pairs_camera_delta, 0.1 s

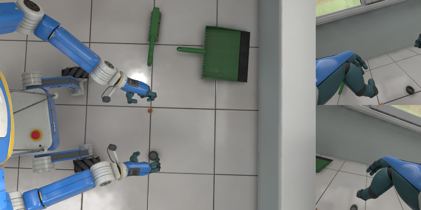R -41 201 1586, 25 -29 92, 94 32 -15, 62, tips 15 8 125, 21 85 126, 4 85 125. L -59 -12 1612, 16 54 83, -99 12 11, 22, tips 16 -21 106, 17 -72 107, 6 -44 74. Base. Camera 1926, -1 -10 -100

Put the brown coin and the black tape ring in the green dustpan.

R: position x=+1 y=+2 z=+22 grip=-1 thumb thumb_x=+0 thumb_y=+0 thumb_z=+0 index index_x=+0 index_y=+0 index_z=+0 middle middle_x=+0 middle_y=+0 middle_z=+0 | L: position x=+1 y=+2 z=+22 grip=+1 thumb thumb_x=+0 thumb_y=+0 thumb_z=+0 index index_x=+0 index_y=+0 index_z=+0 middle middle_x=+0 middle_y=+0 middle_z=+0 | base forward=+0 left=+0 turn_left=+0.0
